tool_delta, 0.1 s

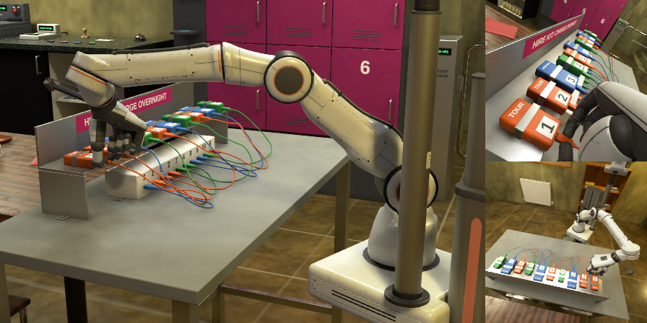R -328 457 1549, -16 98 7, 39 0 92, 0, tips 24 53 153, 27 80 156, 9 62 93, -14 58 83, -30 58 76. Base. Camera 1401, 0 28 96, 100 0 0

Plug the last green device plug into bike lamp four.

R502500499500501501500t503522488i504477485m500500497r500501497l500501498 B500500500
